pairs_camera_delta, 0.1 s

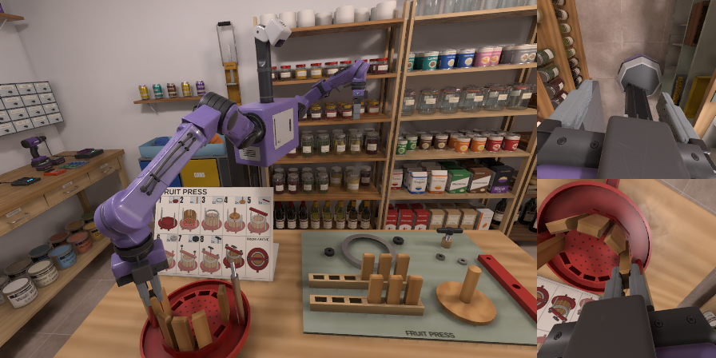R -254 256 555, 7 91 40, -87 25 -42, 13. L 440 -321 1264, 7 91 40, -29 40 -87, 94. Base. Camera 625, -7 -91 -40

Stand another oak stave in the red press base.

R: position x=+2 y=+21 z=+10 rotation rx=-0.3 ry=+0.0 rz=+0.0 grip=-13 | L: position x=+0 y=+0 z=+1 | base forward=+0 left=+0 turn_left=+0.0
